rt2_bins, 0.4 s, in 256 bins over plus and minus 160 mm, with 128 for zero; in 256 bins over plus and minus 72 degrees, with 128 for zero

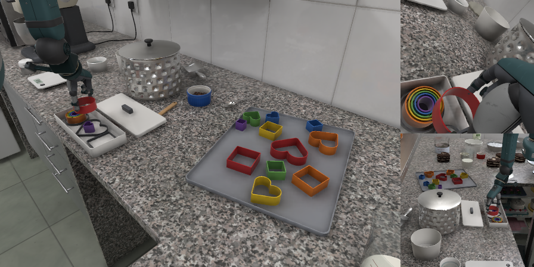R 304 384 80, -9 7 -99, 69 72 -1, 44, tips 15 7 124, 15 89 125, 6 45 65. Base. Camera 190 -519 498, 43 71 -56, 84 -53 -3

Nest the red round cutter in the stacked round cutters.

0 108 150 117 128 128 136 177 128 128 128 128 128 128 128 128 128 128 128 128
